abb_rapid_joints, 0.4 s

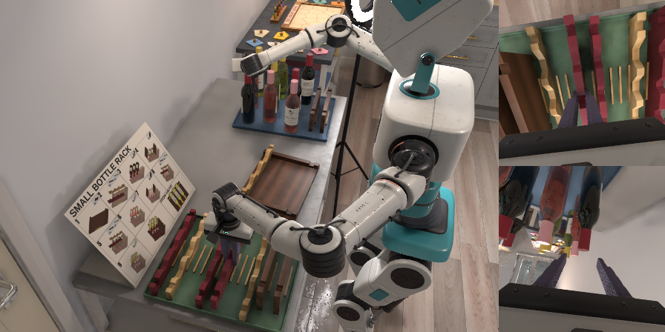R joints 108 10 -128 60 -115 92 -68, 680 -320 270, 37 -80 -47, 90 43 -1, 72. L joints 85 67 -98 96 87 -77 -56, 453 392 48, 0 0 -100, 100 8 0, 16. Torso joints 365. Base. Camera 132 1050 1060, 28 -69 -67, -93 -36 -1
T_ROB_R: MoveAbsJ [108.4,9.9,-128.0,60.0,-114.7,92.4,-68.2], vmax, fine, tool0;
T_ROB_R: g_MoveTo 71.8;
T_ROB_L: MoveAbsJ [85.0,67.1,-98.3,95.9,86.9,-77.2,-56.0], vmax, fine, tool0;
T_ROB_L: g_MoveTo 15.6;
Set_torso [364.7];
Set_base [0.0,0.0,0.0];

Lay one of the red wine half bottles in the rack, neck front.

T_ROB_R: MoveAbsJ [108.2,10.0,-128.1,60.2,-114.8,92.3,-67.8], vmax, fine, tool0;
T_ROB_L: MoveAbsJ [85.6,67.2,-97.9,96.3,87.2,-78.3,-55.8], vmax, fine, tool0;
T_ROB_L: g_MoveTo 0.0;
